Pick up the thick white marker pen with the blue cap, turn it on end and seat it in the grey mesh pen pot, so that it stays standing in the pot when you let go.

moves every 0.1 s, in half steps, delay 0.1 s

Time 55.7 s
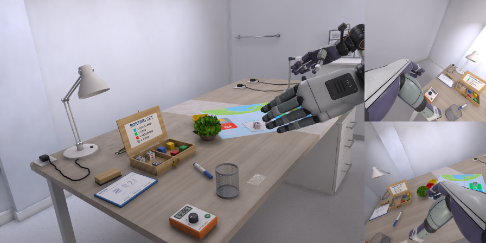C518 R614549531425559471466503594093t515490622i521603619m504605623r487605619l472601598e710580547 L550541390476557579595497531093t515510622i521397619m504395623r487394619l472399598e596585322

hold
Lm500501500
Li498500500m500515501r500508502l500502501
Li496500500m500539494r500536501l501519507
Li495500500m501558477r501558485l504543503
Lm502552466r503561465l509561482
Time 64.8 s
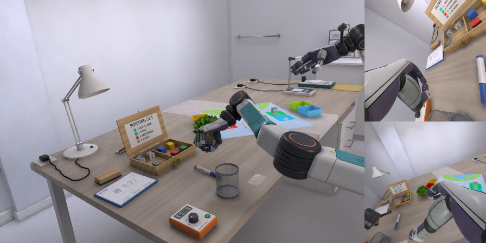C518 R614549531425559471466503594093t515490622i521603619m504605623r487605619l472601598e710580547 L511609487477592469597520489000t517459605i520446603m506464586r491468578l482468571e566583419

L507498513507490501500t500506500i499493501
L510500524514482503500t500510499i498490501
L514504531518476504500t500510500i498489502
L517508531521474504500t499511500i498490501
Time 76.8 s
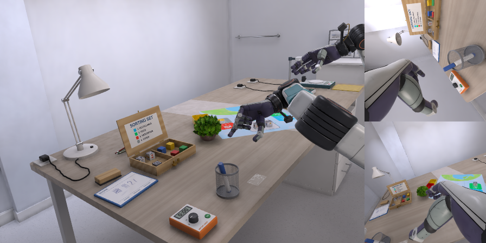C518 R614549531425559471466503594093t515490622i521603619m504605623r487605619l472601598e710580547 L541586466450551430581500442043t515495621i515410622m506464587r491469579l482468570e575556404

hold
hold
hold
hold
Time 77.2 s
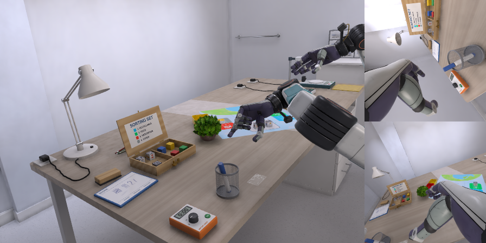C518 R614549531425559471466504594093t515490622i521603619m504605623r487605619l472601598e710580547 L541586465450551430581500442043t515495621i515410622m506464587r491469579l482468570e575556403

R500500500 L500498500
L501498501
hold
R503498500
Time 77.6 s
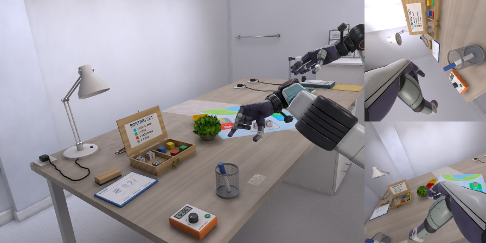C518 R614549531425559471466503594093t515490622i521603619m504605623r487605619l472601598e709580547 L541586466450551430581500442043t515495621i515410622m506464587r491469579l482468570e575556403

L500500500
hold
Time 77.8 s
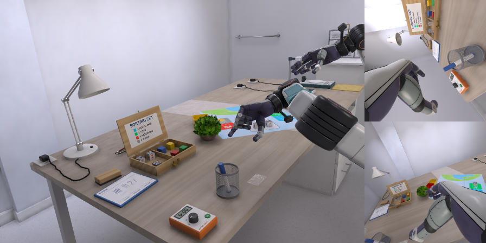C518 R614549531425559471466503594093t515490622i521603619m504605623r487605619l472601598e710580547 L541586466450551430581500442043t515495621i515410622m506464587r491469579l482468570e575556404

R500500497 L500498497
L500498497
hold
R500498500
done
